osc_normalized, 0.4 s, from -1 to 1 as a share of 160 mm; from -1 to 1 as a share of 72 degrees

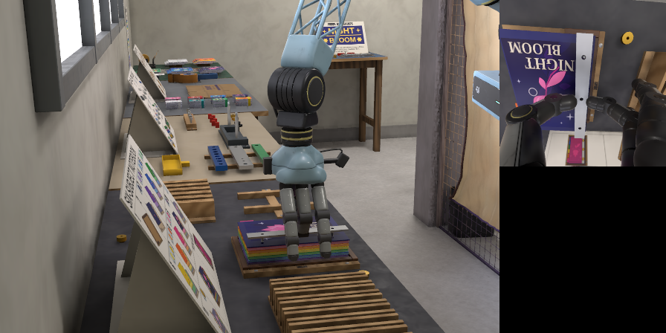R 603 388 74, 0 1 -100, -26 97 1, 14, tips 0 -22 158, 30 95 176, 0 16 160, -30 95 176. Camera 561 1594 526, 11 -96 -26, -99 -10 -2

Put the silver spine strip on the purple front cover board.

[0.004, 0.000, -0.037, 0.000, 0.000, 0.000, 1.00, 0.000, 0.000, 0.000, 0.000, 0.000, 0.000, 0.000, 0.000, 0.000, 0.000, 0.000, 0.000]
